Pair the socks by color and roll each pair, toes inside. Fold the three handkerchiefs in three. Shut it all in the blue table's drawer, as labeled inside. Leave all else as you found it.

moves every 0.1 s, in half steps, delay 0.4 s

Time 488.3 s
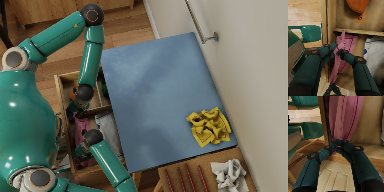C566 R446852330468594491591533524000t500493646i512505647m488505647e502792271 L433851378468594491591533525000t500509646i512496648m488497647e461753443

L497508501
R500502500
hold
hold
hold
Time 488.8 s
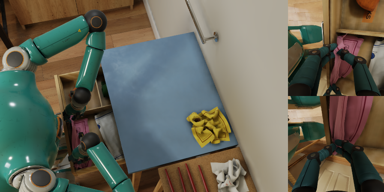C566 R443857329467594491591534525000t500493646i512505647m488505647e500795271 L430855377467594491591534525000t500509646i512496648m488497647e463757441

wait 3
R504494502 L504494502
R507488504499500497500 L507488504
R513480505500500496500 L512480507502500496500
R517474507500498496500 L517474507501500494500
R520472509501498494500 L520470509501500494500
R522472510501500494500 L524470511501500494500
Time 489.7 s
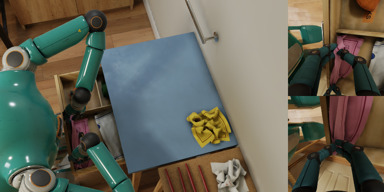C566 R443856329467594491591534524000t500493646i512505647m488505647e501794271 L430854378467594491591534525000t500509646i512496648m488497647e462756442

R524470511503500495500e502486501 L525470509501500494500e485464507
R524470511504500493500e506472501 L525470509504500493500
R525472509502500492500e507464504 L524472511504500493500
R526472510500500491500 L526472512502500492500
R526474512502500492500 L528472511502500492500
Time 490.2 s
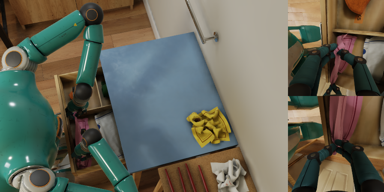C566 R449849332472596492592529525000t500493646i512505647m488505647e502789272 L436847380472596492592529525000t500509646i512496648m488497647e458748445

R526476510503500490500 L528474511503500490500
R527476508503500490500 L528474511503500490500
R528476511503500490500 L528476511503500490500
R528476511503500490500 L530476512503500490500
R529478509502500492500 L528478511502500492500
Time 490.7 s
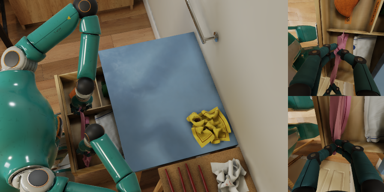C566 R455842334479598494594522526000t500493646i512505647m488505647e504782273 L442840382478597494594522525000t500509646i512496648m488497647e455741447

R527482508502500492500 L527480508502500492500
R523486508501500494500 L524484506502500492500
R518488505500500496500 L518490505
R513492505500500496500 L513494505502500496500
hold
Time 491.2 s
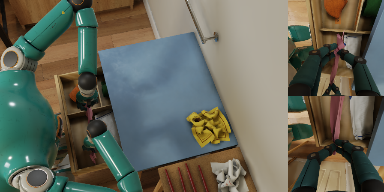C566 R463835337487599497596513526000t500493646i512505647m488505647e504776273 L450834385487599497596513526000t500509646i512496648m488497647e450736450

L502498501
hold
hold
hold
hold
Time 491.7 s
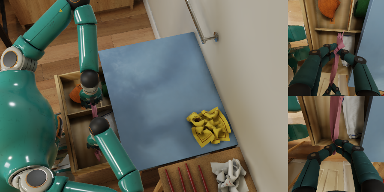C566 R467833339492600497596509526000t500493646i512505647m488505647e504773273 L454831386492600498596509526000t500509646i512496648m488497647e448734450

R501500498
hold
hold
hold
hold
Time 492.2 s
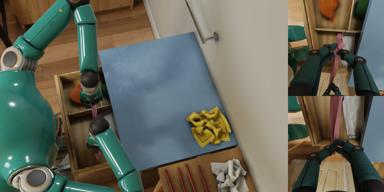C566 R467833339492600497596509526000t500493646i512505647m488505647e504773273 L454831386492600498596509526000t500509646i512496648m488497647e448734450

hold
hold
hold
hold
hold
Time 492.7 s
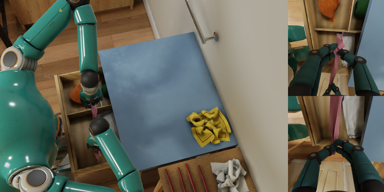C566 R467833338492600497596509526000t500493646i512505647m488505647e504773273 L454831386492600498596509526000t500509646i512496648m488497647e448734450

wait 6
R506502501 L498504499
R514504503 L496510498
R520508504 L493516496499500502500
R520510504 L491518495497500505500
R509514500501500503500 L489520496497500505500e509510496
R492518498500500504500 L484520496499500506500
R481520494499500506500 L482518495499500506500
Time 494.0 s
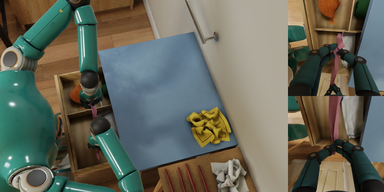C566 R469833339492600497596509526000t500493646i512505647m488505647e504774272 L454832386492600498596509526000t500509646i512496648m488497647e449735450

R474520493497500505500 L482518495498498508500
R473518492497500505500 L481516497498500508500
R473516492499500506500 L480516496498500508500
R474514493498500508500 L481516494497500505500
R474514493498500508500 L481516494497500505500
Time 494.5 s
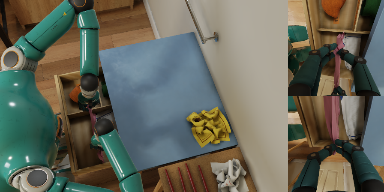C566 R468838338488599497596513526000t500493646i512505647m488505647e504778272 L450838385486599497595515526000t500509646i512496648m488497647e452739448

R474514493498500508500 L481516494499500506500
R473516492498500508500 L481516494499500506500
R475516491499500506500 L481516494497500505500
R477516492499500506500 L480516496497500505500
R476518494499500506500 L480516496499500506500e510510494
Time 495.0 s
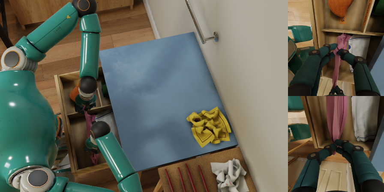C566 R461842336482598495595519526000t500493646i512505647m488505647e504782272 L444842383479598494594521526000t500509646i512496648m488497647e455743448

R476518494497500505500 L481516494500500504500
R477518492497500505500 L481516494500500504500
R475518491499500506500 L478516495497500505500
R474518493499500506500 L480516496497500505500
R476518494e499514506 L481516494
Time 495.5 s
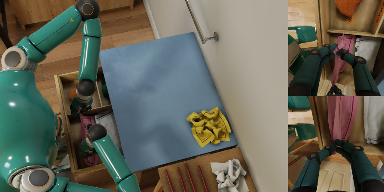C566 R454847335476597493593525525000t500493646i512505647m488505647e503787273 L439846382474596493593527525000t500509646i512496648m488497647e458747446

R476520494500500504500 L481518494500500504500
R479520493499500506500 L482518495500500504500
R484518496497500505500 L488516498498500504500
R487518495498500504500 L489516499498500504500
R490514497 L494514499
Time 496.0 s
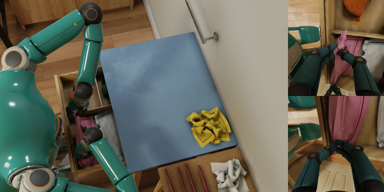C566 R447852333471595492592530525000t500493646i512505647m488505647e502792273 L433851380470595492592531525000t500509646i512496648m488497647e460753445

R495510497501500503500 L496508498499500502500
R498506499 L498504499
hold
hold
hold
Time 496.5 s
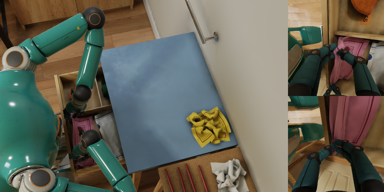C566 R443856332468594491591533525000t500493646i512505647m488505647e501795273 L430855380467594491591534525000t500509646i512496648m488497647e461757444

R504500502 L504500502
R507502504 L507502504e499496497
R511504506 L512504507e498494499
R513508505 L517506507
R515510506 L519510508
R515512506 L519512508
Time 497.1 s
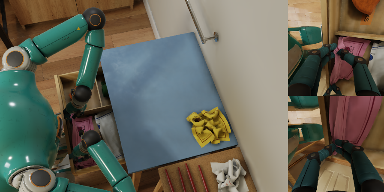C566 R443857332467594491591534525000t500493646i512505647m488505647e501796273 L430855379467594491591534525000t500509646i512496648m488497647e461757444

R515514506 L517514507
R515514506 L517514507
R513514505 L516516504
R513516505501500498500 L516516504501500498500
R511516504 L516516504
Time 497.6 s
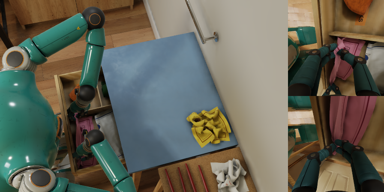C566 R447859333467594491591534525000t500493646i512505647m488505647e501796272 L435857381467594491591534525000t500509646i512496648m488497647e461757445

R512516502499500497500 L513516505501500498500
R511516504 L513518505
R511518504501500498500 L513518505501500498500
R511518504 L514518503
R512516502501500498500 L514518503501500498500
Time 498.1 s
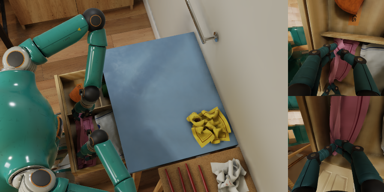C566 R451863334468594491591533525000t500493646i512505647m488505647e500797272 L439862382468594491591534525000t500509646i512496648m488497647e461760445

R511516504 L511518504
R510516503 L511520504501500498500
R508516502501500498500 L510518503
R508514502 L510514503499500497500
R506510501 L508510502
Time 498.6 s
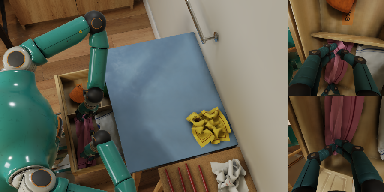C566 R454868335469595491591532525000t500493646i512505647m488505647e499799272 L443867384469595492591532525000t500509646i512496648m488497647e462764445

R504506502 L504508502
L502504501
R500502500
hold
hold
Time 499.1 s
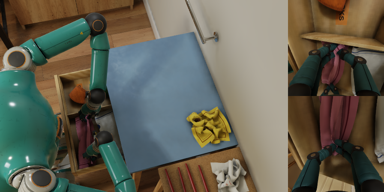C566 R456872336470595492592531525000t500493646i512505647m488505647e499801272 L446871384470595492592531525000t500509646i512496648m488497647e462766445

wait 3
R503500499500500496500m500493497 L502500501502500496500i500508496m500507497e505492491
R506498501502500492500t500504497i500498498m500499498 L503500499502500492500t500496497i500502497m500500498
R506498501503500490500t500492499i500510499m500510500 L503498499503500490500t500507499i500490499m500488500
R506500501503500490500t500483499i500518499m500517500 L504498500503500490500t500515500i500482499m500481500
R506500501503500490500t500482500i500518500m500517500 L504498500503500490500t500516501i500482500m500481501
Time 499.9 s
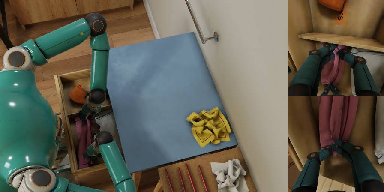C566 R456872336470595492592531525000t500493646i512505647m488505647e499801272 L446871384470595492592531525000t500509646i512496648m488497647e463766444

R508500502503500490500t500489500m500511500 L504500500503500490500
R505498503503500490500i500505500 L503500499503500490500t500504500m500495500
R505498503503500490500 L504500500503500490500
R506500501503500490500e503494506 L504500500503500490500
R506500501503500490500 L503500499502500492500
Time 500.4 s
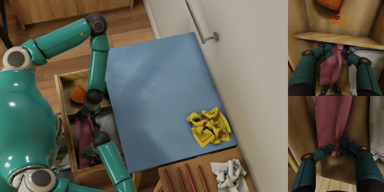C566 R458872336478597494594523526023t500479645i512519646m488519646e499800272 L447871384478597494594522526022t500521645i512481646m488481646e463765443

R506500501503500490500 L503498499503500490500
R505498503503500490500 L504496502503500490500e502496496
R504488502501500494500 L502488501501500494500
R502476501500500496500 L502476501500500496500
R503460499501500494500 L503460499501500494500
